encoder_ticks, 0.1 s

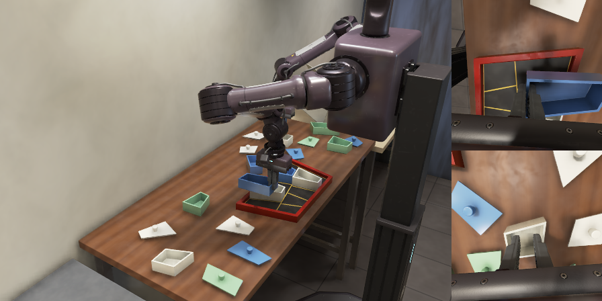R joints 92 49 -125 85 -57 5 -144, 494 -329 926, -1 1 -100, 100 2 -1, 20. L joints 82 38 -114 127 -70 -23 89, 288 124 949, 0 0 -100, 100 4 0, 3. Torso joints 870. Base. Camera -284 1243 1739, 50 -73 -46, -83 -56 -1
3097,2610,625,3017,1404,2100,405,20,2981,2477,746,3493,1256,1788,3059,3,870,0,0,2048

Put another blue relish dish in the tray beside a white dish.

3077,2586,633,2930,1403,2129,433,20,2969,2473,734,3516,1253,1766,3154,0,871,0,0,2048
